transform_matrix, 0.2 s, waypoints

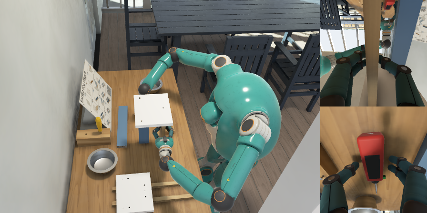R 465 -307 30, -1 -18 -98, 100 -5 0, 68, tips 0 -43 146, 12 42 147, -12 42 146. L 394 11 233, -5 -100 -2, 100 -5 3, 11, tips 0 14 145, 12 -15 146, -12 -14 146. Base. Camera 561 966 1283, -11 -72 -68, -99 12 4
right matrix: 0.050 0.999 -0.013 0.465 0.982 -0.051 -0.179 -0.307 -0.180 -0.004 -0.984 0.030; gripper: 0.068; thumb: 0.000 -0.043 0.146; index: 0.012 0.042 0.147; middle: -0.012 0.042 0.146
left matrix: 0.029 0.998 -0.048 0.394 0.016 -0.049 -0.999 0.011 -0.999 0.028 -0.017 0.233; gripper: 0.011; thumb: 0.000 0.014 0.145; index: 0.012 -0.015 0.146; middle: -0.012 -0.014 0.146
base: 0.000 0.000 0.000

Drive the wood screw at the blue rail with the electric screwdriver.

right matrix: 0.048 0.999 -0.013 0.465 0.983 -0.050 -0.178 -0.307 -0.179 -0.004 -0.984 0.030; gripper: 0.061; thumb: 0.000 -0.038 0.146; index: 0.012 0.037 0.147; middle: -0.012 0.037 0.146
left matrix: 0.035 0.998 -0.048 0.395 0.020 -0.049 -0.999 0.011 -0.999 0.034 -0.022 0.232; gripper: 0.000; thumb: 0.000 -0.020 0.124; index: 0.012 0.019 0.125; middle: -0.012 0.013 0.133
